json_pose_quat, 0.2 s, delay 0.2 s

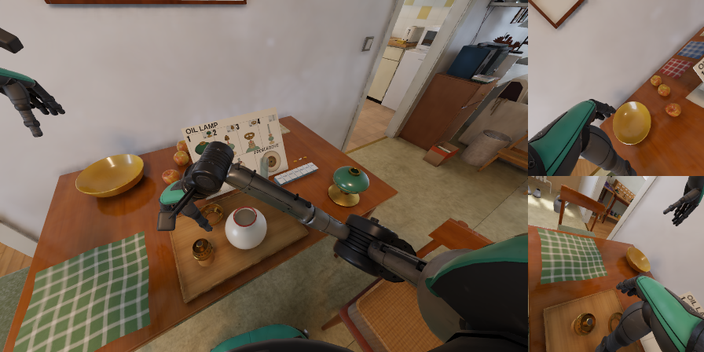R 394 89 235, 0 0 -100, 58 82 0, 96, tips 15 -12 123, 21 106 124, 4 106 125, -13 107 122, -28 104 102. L 655 381 400, 0 0 -100, -100 -9 0, 96, tips 15 12 123, 21 -106 124, 4 -106 125, -13 -107 122, -28 -104 102. Base. Head -15 41. Camera 106 -22 627, 69 -20 -70, -26 -97 1
{"right": {"position": [0.394, 0.089, 0.235], "rotation": [0.001, -0.303, -0.953, 0.000], "gripper": 0.096, "thumb": [0.015, -0.012, 0.123], "index": [0.021, 0.106, 0.124], "middle": [0.004, 0.106, 0.125], "ring": [-0.013, 0.107, 0.122], "little": [-0.028, 0.104, 0.102]}, "left": {"position": [0.655, 0.381, 0.400], "rotation": [0.002, 0.737, -0.676, 0.000], "gripper": 0.096, "thumb": [0.015, 0.012, 0.123], "index": [0.021, -0.106, 0.124], "middle": [0.004, -0.106, 0.125], "ring": [-0.013, -0.107, 0.122], "little": [-0.028, -0.104, 0.102]}, "base": [0.000, 0.000, 0.000], "head": [-0.263, 0.715]}

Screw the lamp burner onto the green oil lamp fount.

{"right": {"position": [0.394, 0.089, 0.218], "rotation": [0.001, -0.304, -0.953, -0.002], "thumb": [0.015, -0.007, 0.125], "index": [0.021, 0.102, 0.125], "middle": [0.004, 0.103, 0.125], "ring": [-0.013, 0.103, 0.122], "little": [-0.028, 0.101, 0.103]}}
